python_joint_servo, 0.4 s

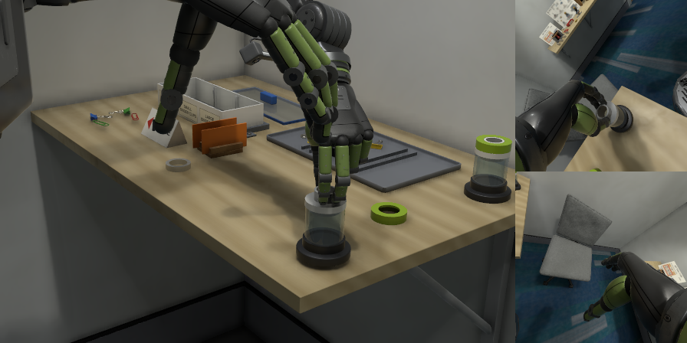R joints 84 72 -49 128 -100 97 -129, 398 -291 316, 0 0 -100, 100 0 0, 96, tips 15 -12 123, 21 106 124, 4 106 125, -13 107 122, -28 104 102. L joints 88 39 -98 91 109 -48 -37, 498 78 104, 1 0 -100, -18 98 0, 22, tips 16 -30 124, 24 -67 125, 6 -67 125, -10 -43 56, -22 -42 51. Torso joints 406. Base. Camera 416 -818 481, -1 93 -37, 100 1 0
right.servo_j([1.467, 1.265, -0.848, 2.237, -1.738, 1.694, -2.258])
right.gripper.move(0.096)
right.move_thumb(0.015, -0.012, 0.123)
right.move_index(0.021, 0.106, 0.124)
right.move_middle(0.004, 0.106, 0.125)
right.move_ring(-0.013, 0.107, 0.122)
right.move_little(-0.028, 0.104, 0.102)
left.servo_j([1.532, 0.674, -1.719, 1.588, 1.907, -0.838, -0.644])
left.gripper.move(0.022)
left.move_thumb(0.016, -0.030, 0.124)
left.move_index(0.024, -0.067, 0.125)
left.move_middle(0.006, -0.067, 0.125)
left.move_ring(-0.010, -0.043, 0.056)
left.move_little(-0.022, -0.042, 0.051)
torso.move(0.406)
base.move(0.000, 0.000, 0.000)

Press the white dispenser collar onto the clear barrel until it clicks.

left.servo_j([1.523, 0.674, -1.719, 1.585, 1.903, -0.832, -0.649])
left.gripper.move(0.008)
left.move_thumb(0.017, -0.049, 0.117)
left.move_index(0.022, -0.058, 0.122)
left.move_middle(0.005, -0.057, 0.122)
left.move_little(-0.021, -0.041, 0.051)
